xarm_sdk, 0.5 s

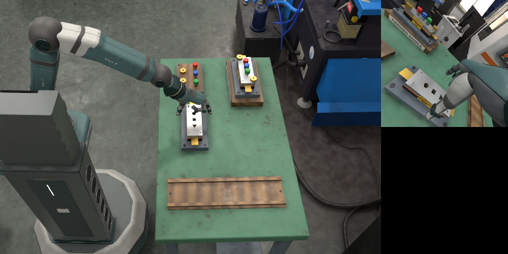R 95 -512 99, -1 0 -100, 5 -100 0, 72, tips 15 -12 123, 16 106 123, 6 44 78. Base. Camera -780 -506 1171, 60 1 -80, 2 -100 1
arm.set_servo_cartesian([95.2, -512.3, 98.6, -179.9, 0.5, 3.0])
arm.set_gripper_position(639)
arm.move_thumb(15.2, -12.4, 122.8)
arm.move_index(16.0, 106.1, 123.5)
arm.move_middle(5.9, 43.5, 78.0)
base.move(0.0, 0.0, 0.0)

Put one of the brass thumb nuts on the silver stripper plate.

arm.set_servo_cartesian([146.5, -501.9, 98.2, -179.9, 0.5, 8.5])
arm.set_gripper_position(374)
arm.move_thumb(15.3, 7.2, 124.9)
arm.move_index(15.1, 82.2, 125.5)
arm.move_middle(6.5, 44.0, 74.2)
